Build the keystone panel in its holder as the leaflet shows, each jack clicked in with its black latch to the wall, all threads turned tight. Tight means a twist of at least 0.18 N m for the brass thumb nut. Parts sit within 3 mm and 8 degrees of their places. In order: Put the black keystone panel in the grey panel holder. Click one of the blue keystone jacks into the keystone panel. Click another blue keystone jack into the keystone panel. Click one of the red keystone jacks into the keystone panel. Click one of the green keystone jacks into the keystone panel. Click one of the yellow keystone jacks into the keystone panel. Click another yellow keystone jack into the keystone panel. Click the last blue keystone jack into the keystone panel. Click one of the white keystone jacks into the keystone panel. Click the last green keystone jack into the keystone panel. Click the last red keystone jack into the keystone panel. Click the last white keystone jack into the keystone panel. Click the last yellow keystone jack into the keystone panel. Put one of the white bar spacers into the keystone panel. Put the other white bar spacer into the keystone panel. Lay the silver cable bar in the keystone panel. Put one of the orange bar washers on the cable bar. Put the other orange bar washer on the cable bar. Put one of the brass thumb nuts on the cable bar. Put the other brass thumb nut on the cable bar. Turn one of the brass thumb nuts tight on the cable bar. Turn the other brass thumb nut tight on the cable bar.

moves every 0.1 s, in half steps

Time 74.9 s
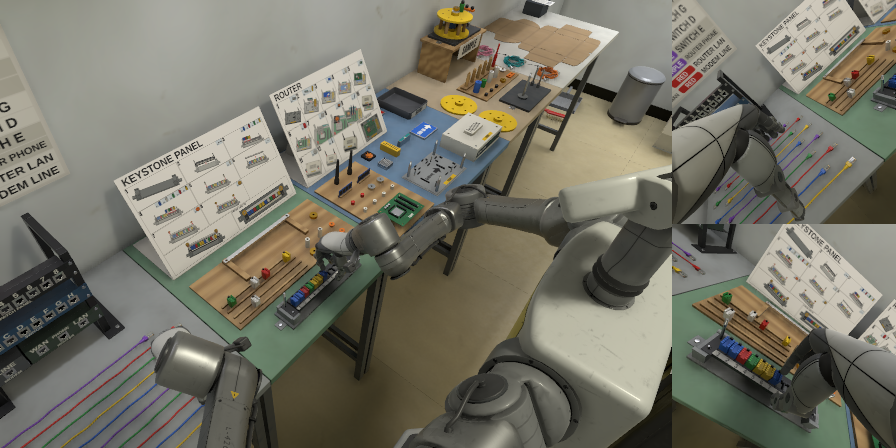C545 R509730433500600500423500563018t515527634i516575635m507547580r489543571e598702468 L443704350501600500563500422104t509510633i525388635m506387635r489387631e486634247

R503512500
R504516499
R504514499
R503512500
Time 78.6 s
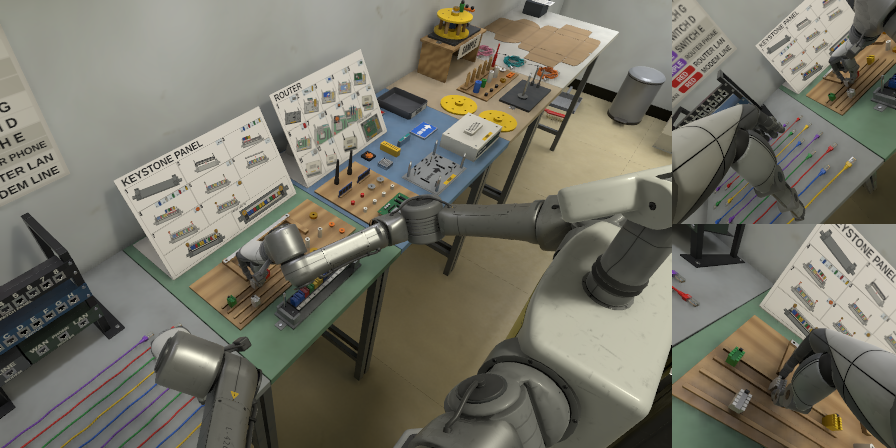C545 R459742434501600501422500563009t516532634i517568636m507547580r489543571e565692445 L443704350501600500563500422104t509510633i525388635m506387635r489387631e486634247

Rt500499500i500496500
Rt501512497i501488496m500500499r500500499
Rt503525491i504476490m500500496r500500497
Rt504535485i506469484
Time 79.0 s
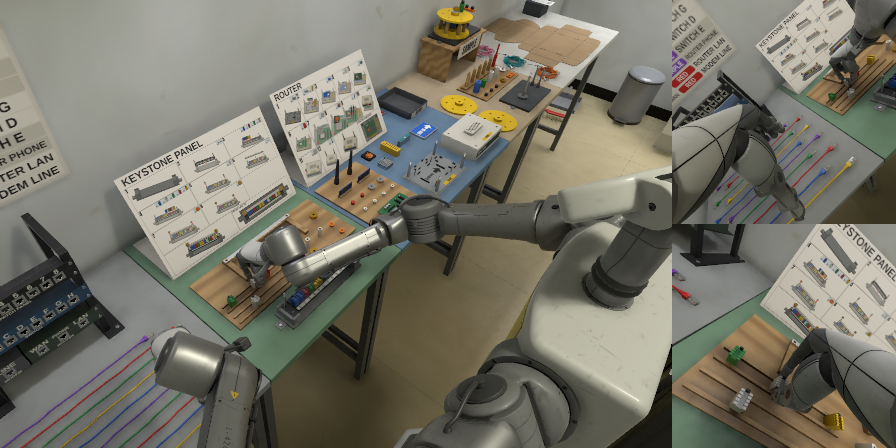C545 R459742434500600501422500563006t516533634i517565635m507547579r489543570e565692445 L443704350501600500563500422104t509510633i525388635m506387635r489387631e486634247

Rt504534485i506470485m500500497r500500497
Rt504534486i506468485m500500497r500500497
R503498500t504533486m500500497r500500497
Rt504533486m500500497r500500497
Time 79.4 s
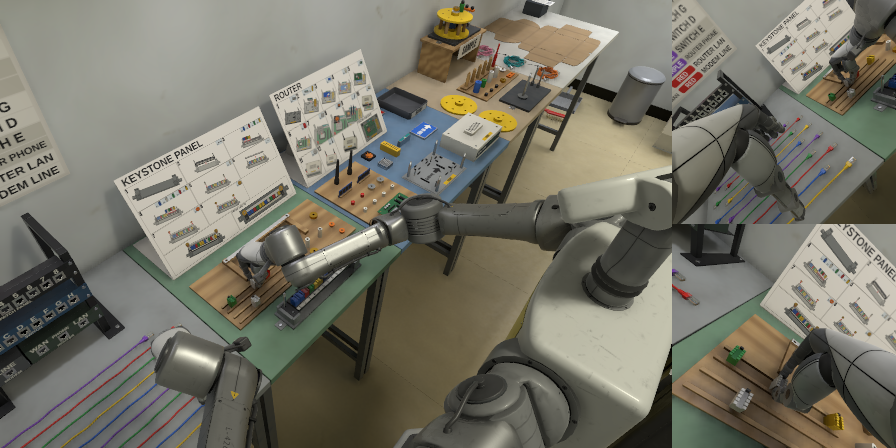C545 R459742434500600501422500563005t516535634i517565635m507547575r490543566e565692445 L443704350501600500563500422104t509510633i525388635m506387635r489387631e486634247

Rt504534485m500500497r500501497
R503496500t504534485m500500497r500501497
R503480500t504533485m500500497
R506460500t504533486m500500497r500501498
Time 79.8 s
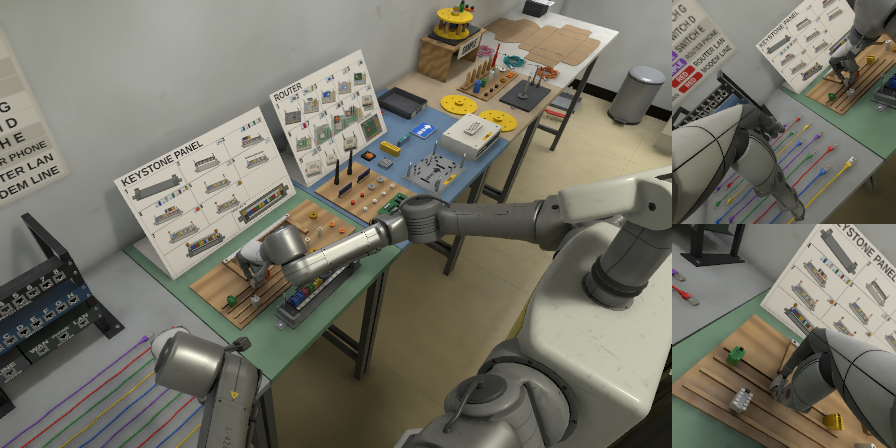C545 R459741434500600501422500563005t516535634i517565636m507547571r489544562e565692446 L443704350501600500563500422104t509510633i525388635m506387635r489387631e486634247

R513438502t504533486m500501497
R527428506t504533486i507467484r499501499
R559442512t504533486r499502499
R589466520t504533486e557508562
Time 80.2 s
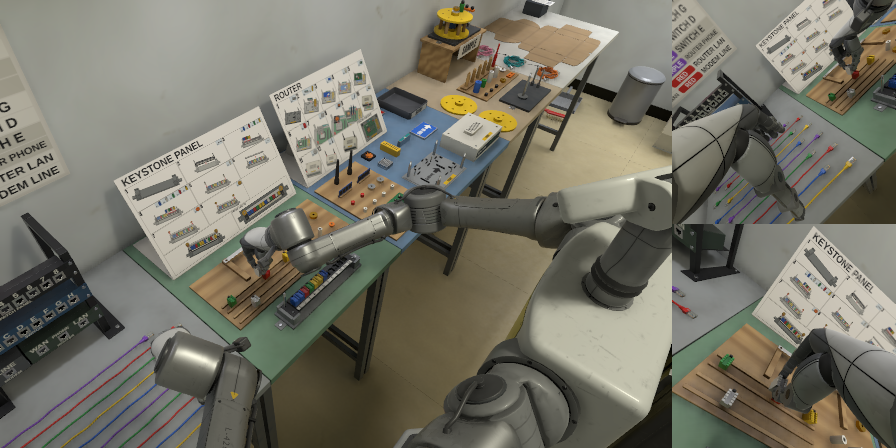C545 R465729435500600501422499563006t516535634i517565636m507549568r489546561e568689452 L443704350501600500563500422104t509510633i525388635m506387635r489387631e486634247

R605482525t504533486e570514564
R606484524t504533486
R608488519t504533486
R605490514t503533486
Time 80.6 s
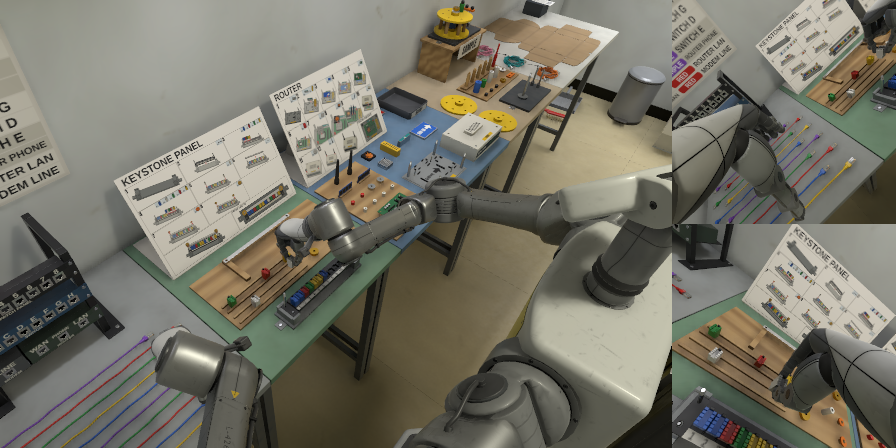C545 R486725439499600501422499563006t516535634i517565636m507549568r488547560e584693465 L443703350501600500563500422104t509510633i525388635m506387635r489387631e486634247

R597494507t503533486
R585500502t503533486
R566506503t503533486e544510520
R548512500t503533486e533506513
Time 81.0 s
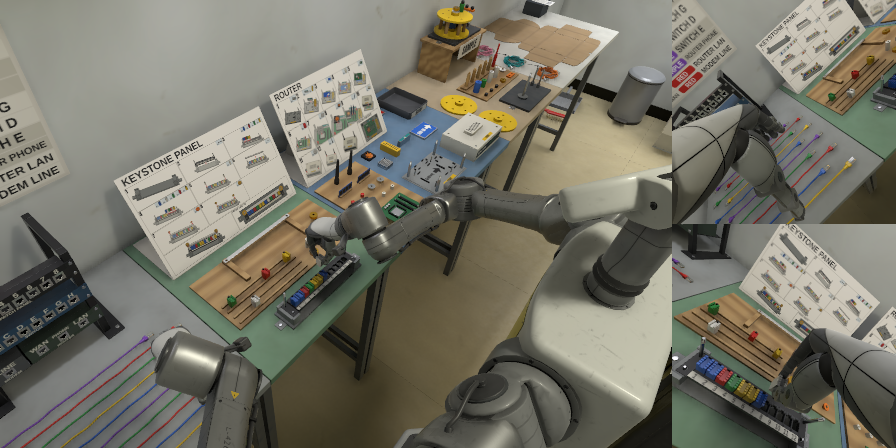C545 R503725440499600501422499563006t516535634i517565636m507549568r488547560e597697470 L443704350501600500563500422104t509510633i525388635m506387635r489387631e486634247

R527516500t503533486
R513514499t503533486
R506510500t503533486
Rt503533486
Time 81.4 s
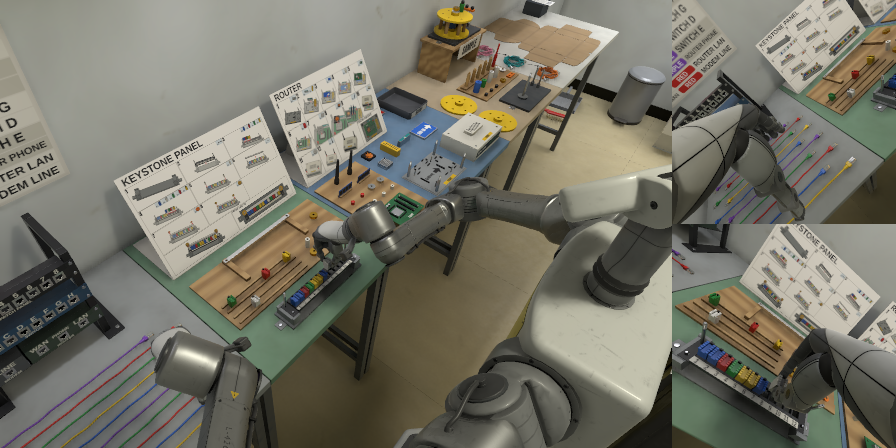C545 R506728440500600501422500563006t516535634i517565636m507549568r488547560e600698471 L443704350501600500563500422104t509510633i525388635m506387635r489387631e486634247

Rt503533486
Rt503533486
R503498500500502500500t503533486
R504504499500504503500t503533486
R506512498501506504500t503533486
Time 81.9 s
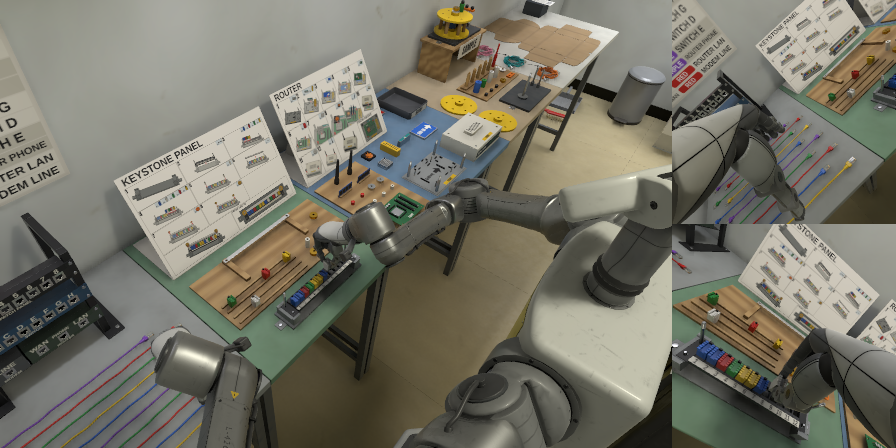C545 R507729440499600501423499564006t516535634i517565636m507549568r488547560e600699471 L443704350501600500563500422104t509510633i525388635m506387635r489387631e486634247

R504520499t503533486
R503524500t503533486
R503522500t503533486
R503518500t503533486
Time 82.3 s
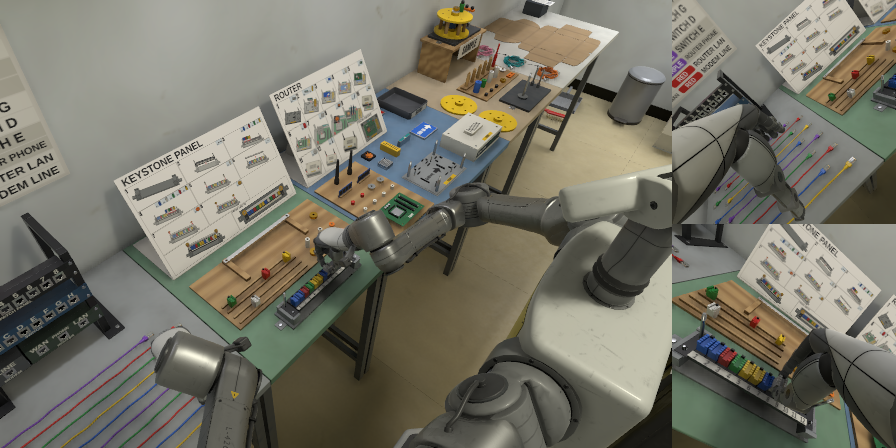C545 R507734440499600501424498565006t516535634i517565636m507549568r488547560e601701469 L443704350501600500563500422104t509510633i525388635m506387635r489387631e486634247

R503514500t503533486
R504514502t503533486
R504514502t503533486
R503518500t503533486
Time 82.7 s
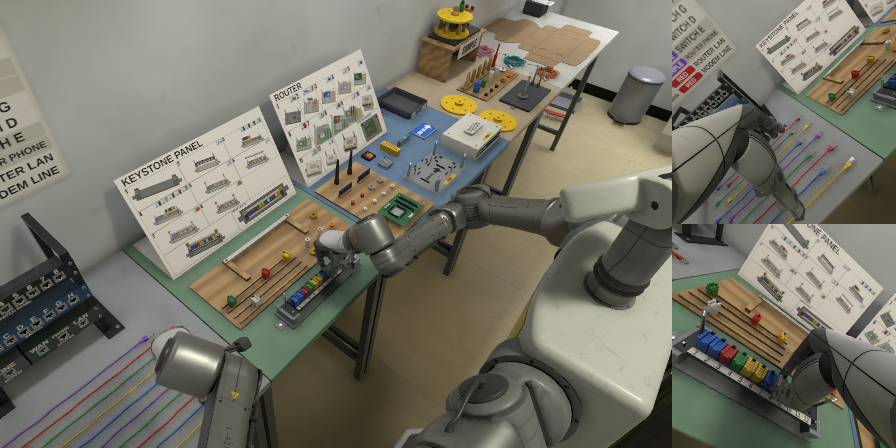C545 R507736440498600501424498565006t516535634i517565636m507549568r488547560e602703469 L443703350500600500563500422104t509510633i525388635m506387635r489387631e486634247

R503522500t503533486
R501524501t503533486
R501520501t503533486
R504518502t504533486
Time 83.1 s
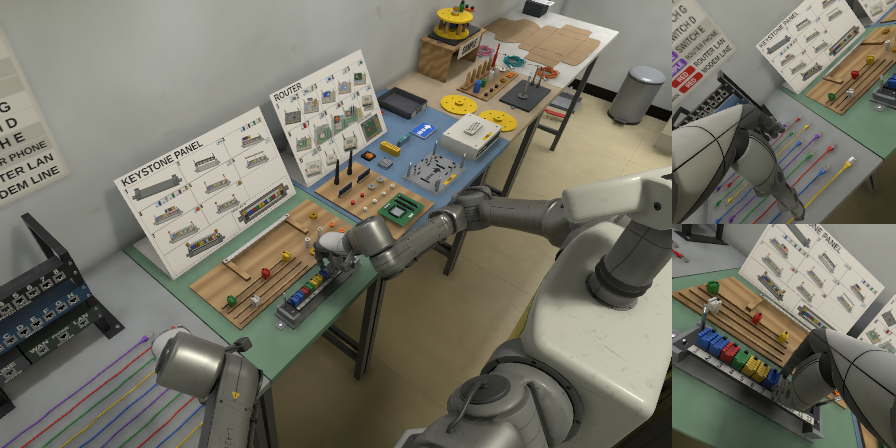C545 R507737440498600501424498565006t516535634i517565635m507549568r488547560e602704468 L444703350500600500563500422104t509510633i525388635m506387635r489387631e486634247

Rt504533486
Rt504533486
R504516502t503525490i505475489
R504508502t501509498i502491498
R504502502t500499500i500501500e497494503
R503500500
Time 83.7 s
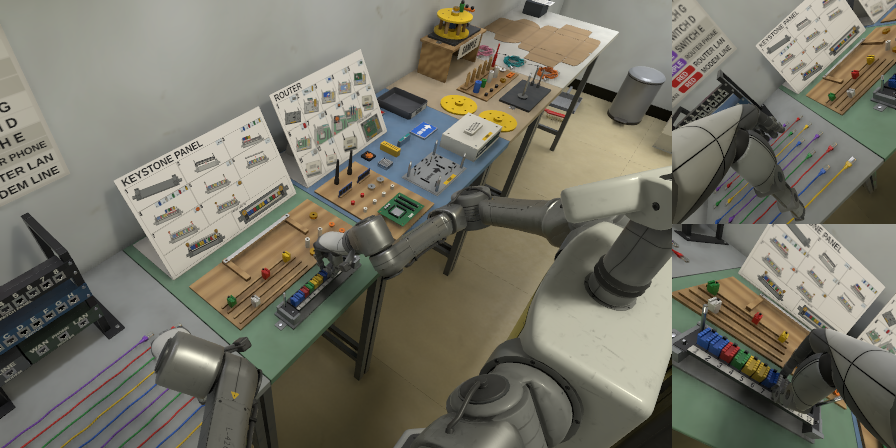C545 R507737440499600501424498565008t516533634i517566636m507549568r488547560e602703469 L443704350501600500563500422104t509510633i525388635m506387635r489387631e486634247

R503496500i500501500
R504484499t500500499
R506470498t500498500i500503500
R515462490500498500500t499494500i499506499m500499503r500499503
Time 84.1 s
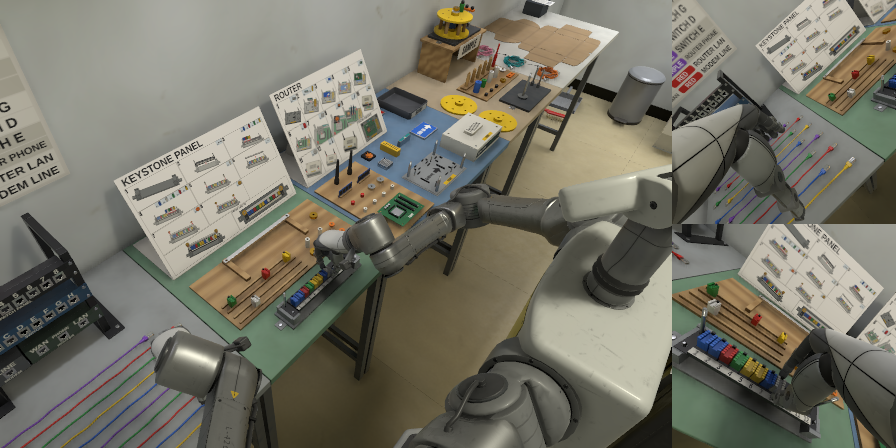C545 R507735440499600501424498565010t516532634i517569636m507548568r488547560e602702469 L443703350501600500563500422104t509510633i525388635m506387635r489387631e486634247

R525464483499496499500i499508499m500498505r501497507
R524476482i499506499m500499508r501497507
R519490486500498497500i500502500m500500505r500498507
R512498492m500500503
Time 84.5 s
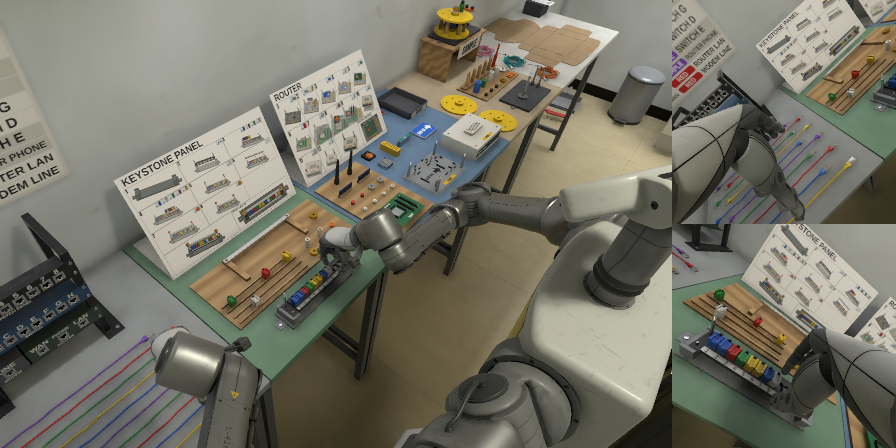C545 R511730437500600501423499564019t515527634i516576635m507547575r489544568e602701470 L443703350501600500563500422104t509510633i525388635m506387635r489387631e486634247

R506500498m500500502r500500503
Ri500499500m500500502
Rm500500502
R503500500i500499500m500500502
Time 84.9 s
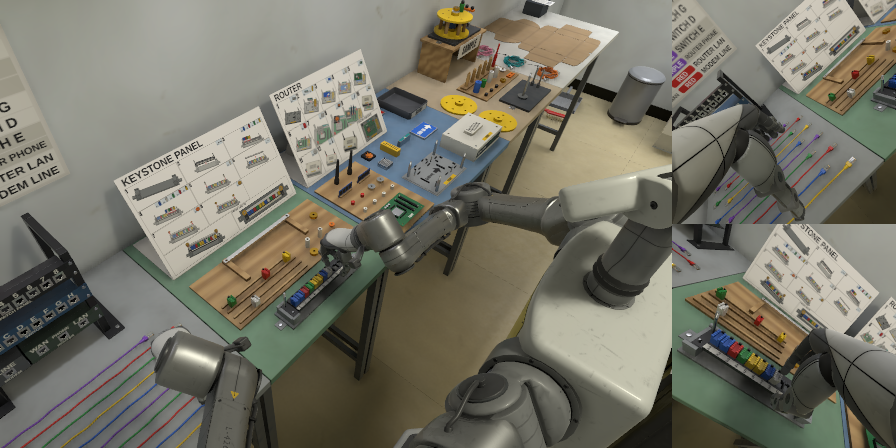C545 R511730436500600501423500563018t515526634i516576635m507547578r489544571e602701470 L443704350501600500563500422104t509510633i525388635m506387635r489387631e486634247

R501506499m500500502
R503512497m500501502
R503514497
R503514500
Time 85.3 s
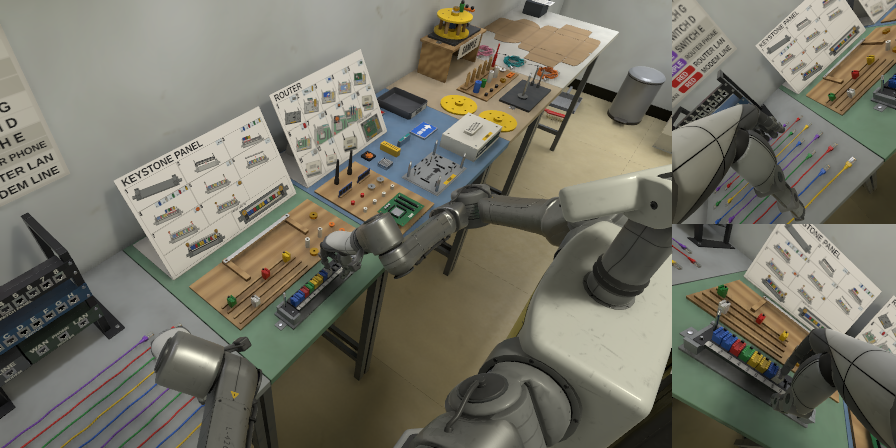C545 R511732436500600501423500563019t515526634i516575635m507547580r489544571e602702469 L443704350501600500563500422104t509510633i525388635m506387635r489387631e486634247

R503514500
R506516500e504502502
R506520500e504502502
R504524502i500500501
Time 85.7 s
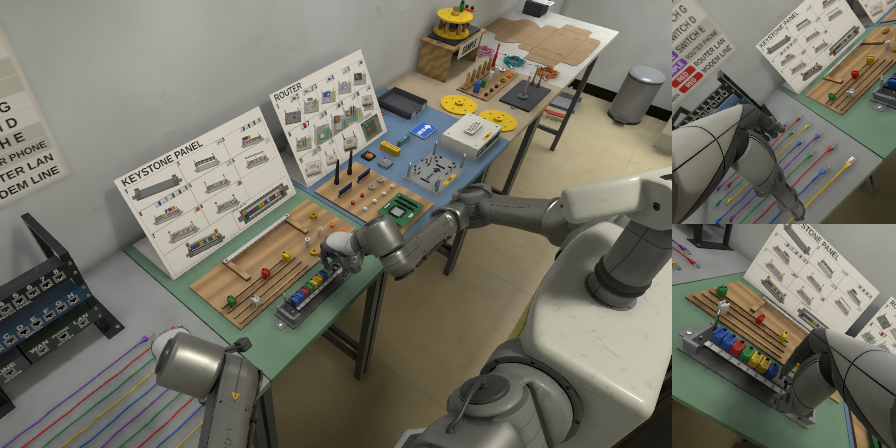C545 R511733436498600502423497563018t515526634i516574634m507547580r489544571e603702469 L443703350500600500563500422104t509510633i525388635m506387635r489387631e486634247

R506526500
R506524500496500496500
hold
Ri501502502
R507522499
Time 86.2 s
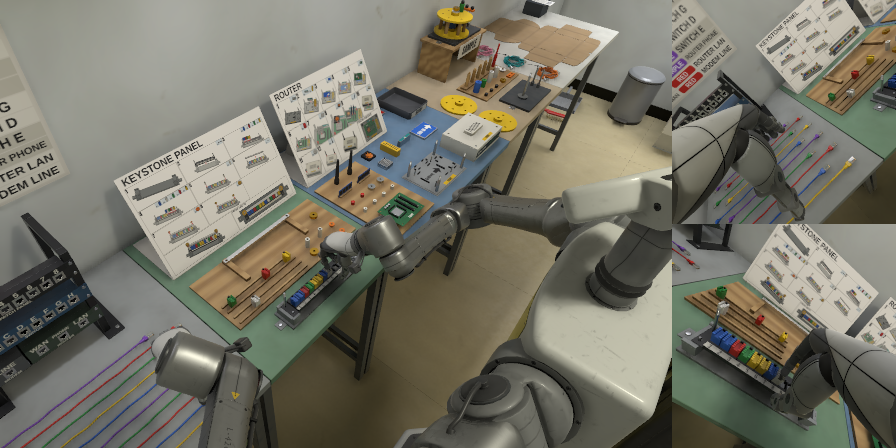C545 R511733436498600502423497563017t515526634i516573635m507547580r489544571e603702469 L443703350500600500563500422104t509510633i525388635m506387635r489387631e486634247

R507510499
R506496498i500503501
R501484499i500503501
R494472500
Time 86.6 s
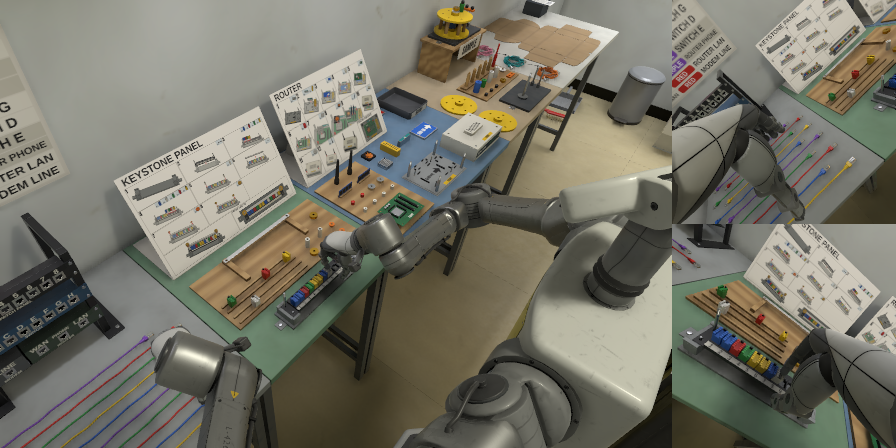C545 R511732436500600501423499564019t515526634i516576636m507547580r489544571e602702469 L443704350501600500563500422104t509510633i525388635m506387635r489387631e486634247

R472462498i500501500
R445462498i500499499
R417476496i500498499e429468480
R401492497e424470471
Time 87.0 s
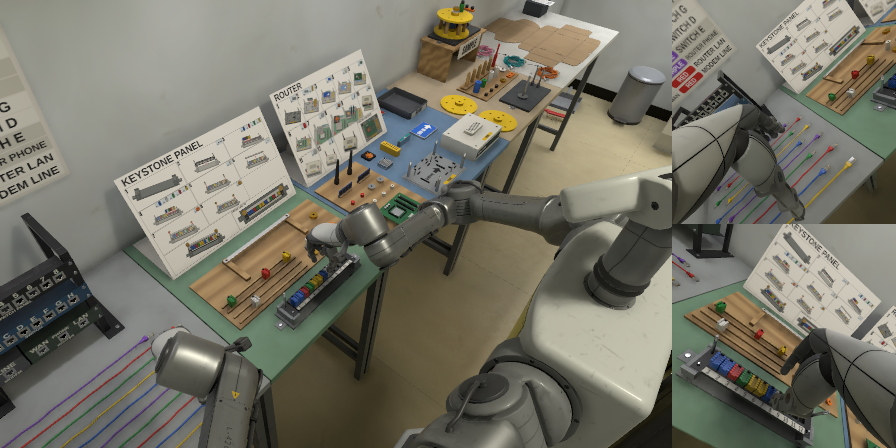C545 R500725436501600500423500563019t515526634i517575636m507547580r489544571e592697467 L443703350500600500563500422104t509510633i525388635m506387635r489387631e486634247

R394500489e422476460
R396504479e422480451
R401508467e423480443
R405512459e425482436
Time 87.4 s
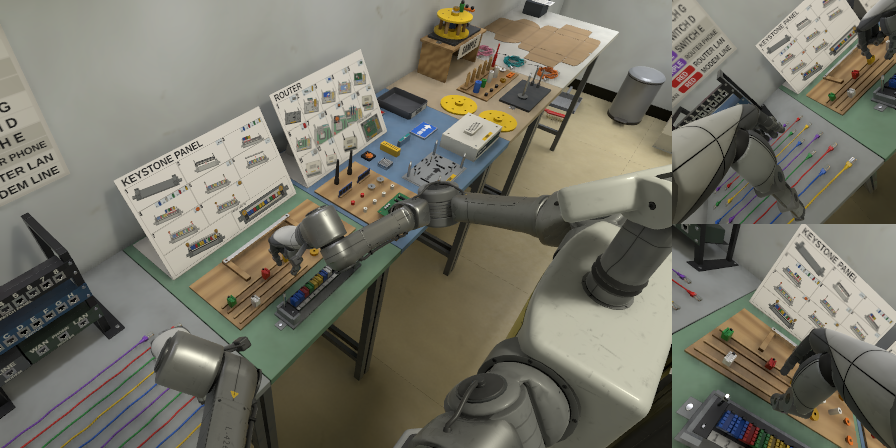C545 R478726432502600500423501563019t515526634i517575636m507547580r489544571e575692457 L443704350501600500563500422104t509510633i525388635m506387635r489387631e486634247

R405514456e426480429
R405514456500498503500
R409514458
R417514461
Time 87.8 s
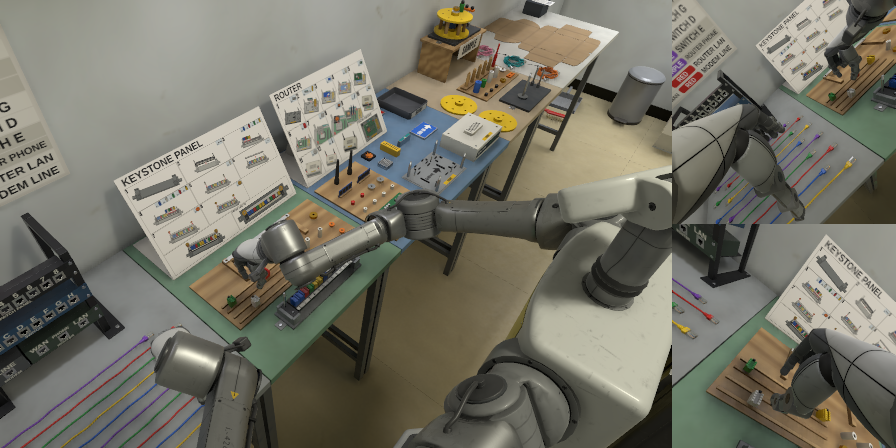C545 R458730423502600500422502563019t515526634i517575636m507547580r489544571e559687442 L443704350500600500563500422104t509510633i525388635m506387635r489387631e486634247

R437520468501500504500
R459526478
R479526489e484494466
R493520498e491492487
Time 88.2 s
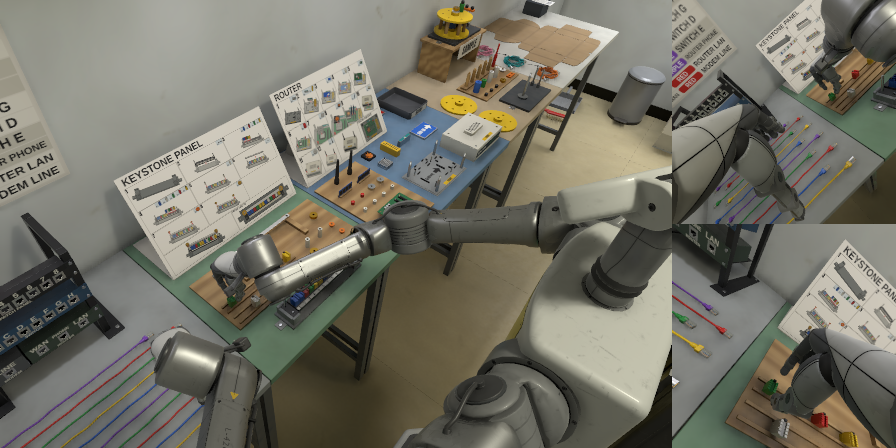C545 R447735417501600500422501563019t515526634i517575636m507547580r489544571e552684430 L443704350500600500563500422104t509510633i525388635m506387635r489387631e486634247

hold
R504502502
hold
hold
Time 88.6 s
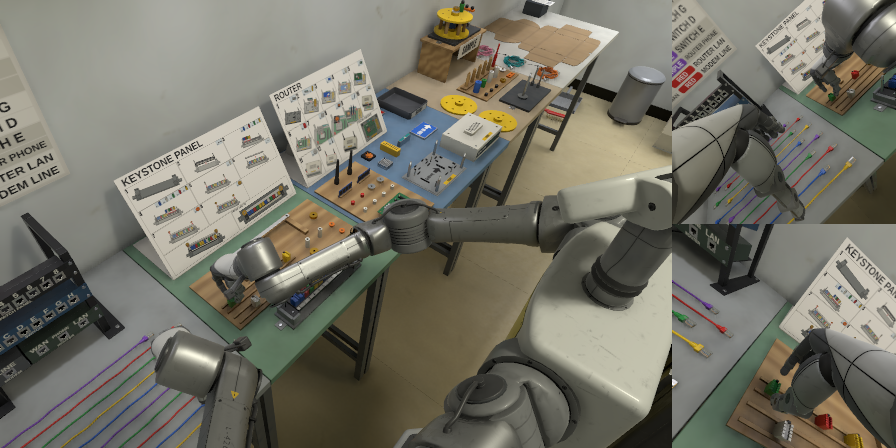C545 R447736418500600500422500563019t515526634i517575636m507547580r489544571e552684430 L443703350500600500563500422104t509510633i525388635m506387635r489387631e486634247

R504514502t500501500i499498500
R503528503t501504500i500495500e498502489
R503530503i500495500e496496493
R503520503t500504500i500494500e495492494
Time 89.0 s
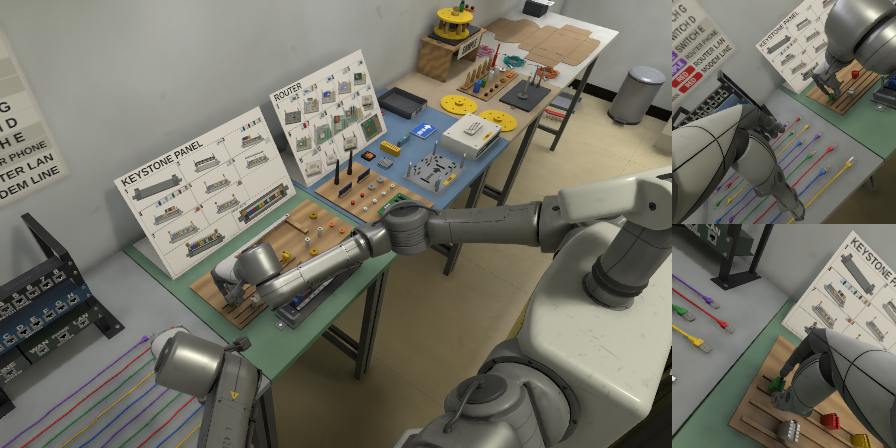C545 R446741418500600500422500563013t515529634i517571636m507547580r489544571e552684430 L443703350501600500563500422104t509510633i525388635m506387635r489387631e486634247

Rt500503500i500494500
R503500500t500503500i500494500
Rt501503500
Rt500501500
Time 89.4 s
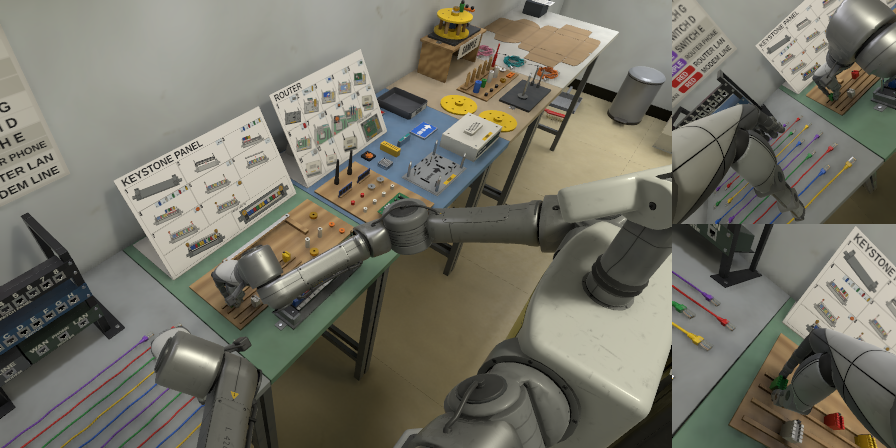C545 R446743418500600500422500563009t515532634i516566636m507547580r489544571e552684430 L443704350501600500563500422104t509510633i525388635m506387635r489387631e486634247

Rt501512497i503485495m500500498r500500499
Rt502524491i505473488m500500496r500500497
Rt504532486i507467483
Rt503532487m500500497r500500497
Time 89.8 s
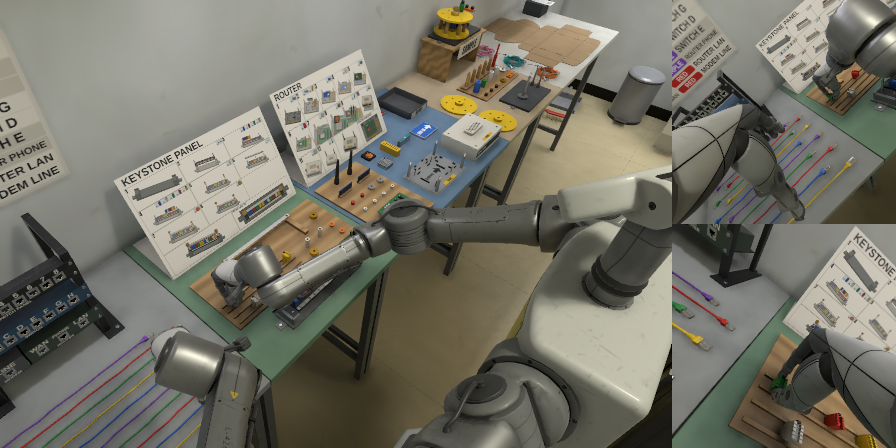C545 R446743418500600500422500563006t516534634i518564636m507547577r489544568e552684430 L443704350501600500563500422104t509510633i525388635m506387635r489387631e486634247

Rt503532487i505467484m500500497r500500497
Rt503532487m500500497r500500497
R504494499t503532487m500500497r500500497
R504480499t504532487m500500497r500501497
